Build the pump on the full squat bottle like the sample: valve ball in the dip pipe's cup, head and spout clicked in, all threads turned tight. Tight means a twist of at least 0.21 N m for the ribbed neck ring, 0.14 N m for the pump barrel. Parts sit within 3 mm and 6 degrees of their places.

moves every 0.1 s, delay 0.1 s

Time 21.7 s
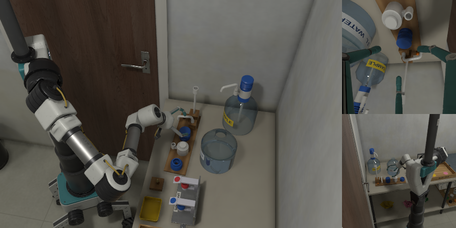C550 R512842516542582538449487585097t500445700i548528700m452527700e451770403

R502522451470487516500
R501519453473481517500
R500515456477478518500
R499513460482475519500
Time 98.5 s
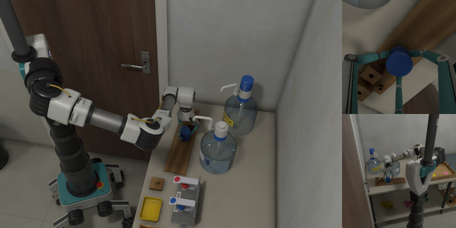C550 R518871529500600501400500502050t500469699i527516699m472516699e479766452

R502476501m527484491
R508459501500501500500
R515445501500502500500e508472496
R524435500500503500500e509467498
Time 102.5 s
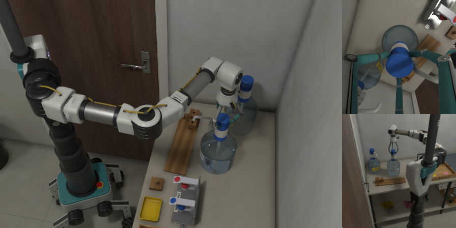C550 R557803494501600502402500522049t500471698i527516698m473517699e482734440

R498501501e500496499
R498498501
R497497501
R497496501
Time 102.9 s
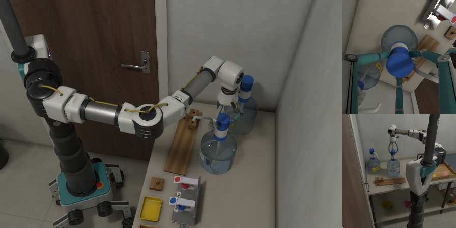C550 R557802494500600502402499522049t500471698i527516698m473517699e482732440

hold
hold
hold
hold
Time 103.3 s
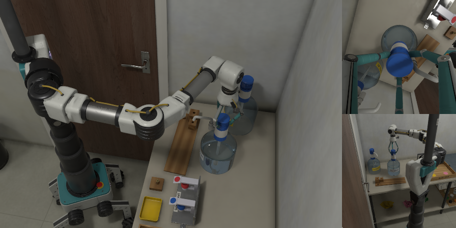C550 R557802494499600502402499522049t500471698i527516699m472517699e482732440

Rt500516496i478487494m522487494
R498497501t500501500i500500501m500500501
R498498501t500499500i501500500m499500500
Rt500499500i501501500m499501500
Rt500499499i501501499m499501499
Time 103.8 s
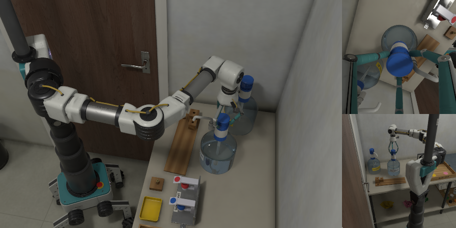C550 R557802494500600502402499522054t500468698i529518699m470518700e482732439

Rt500498500i501501500m498501500
Rt500490501i507504500m493503500
Rt500484501i512506500m489506500
Rt500484501i513507500m488507500
hold
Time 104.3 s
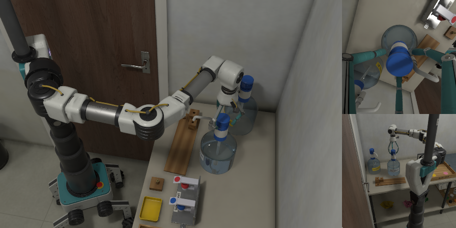C550 R557802494500600502402499522076t500455699i538522699m462522700e482732439

hold
Rm498500500
R498498501m499500500
R498497501
R498490501
R498479501
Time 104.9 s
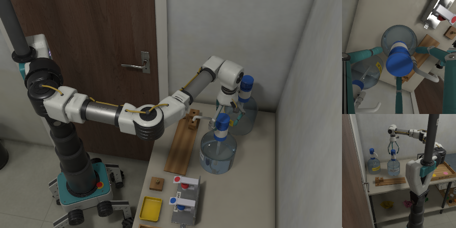C550 R557802494500600502402499522089t500449699i544526699m456526700e482732439

R496464501500500496500
R493450500501500489500
R483446497502500482500
R470450494503500478500
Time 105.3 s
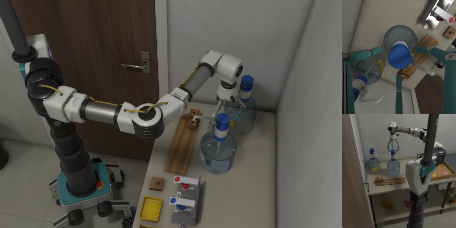C550 R557792494504600502402503522089t500449699i544526699m456526700e480728437

R461460494503500479500e470494441
R463469496503500482500e474495454
R472479498502500488500
R484489500
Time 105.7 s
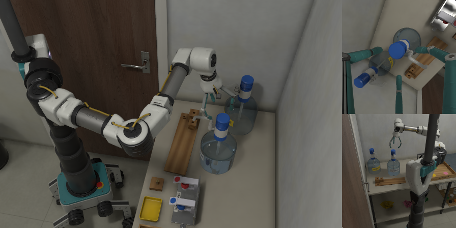C550 R550778492527596505406525522089t500449699i544526699m456526700e472725418

hold
hold
hold
hold
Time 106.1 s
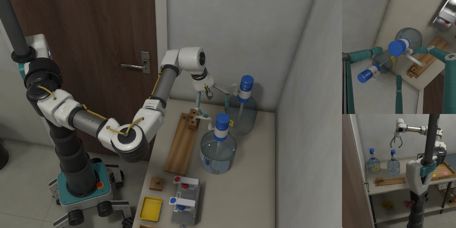C550 R545774492534594506408532523089t500449699i544526699m456526700e469725414

R498498501
hold
hold
hold
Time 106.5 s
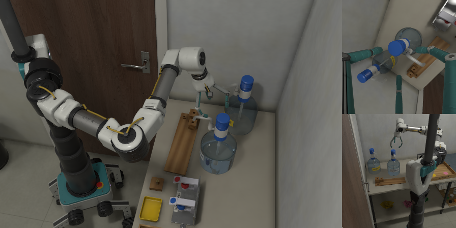C550 R545774492534594506408531523089t500449699i544526699m456526700e469725414

hold
hold
hold
hold
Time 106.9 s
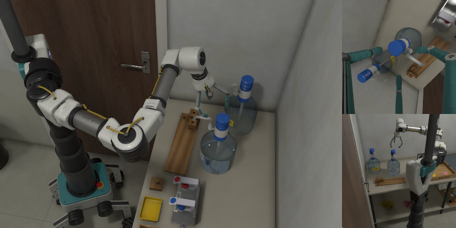C550 R545774492534594506408531523089t500449699i544526699m456526700e469725414

done
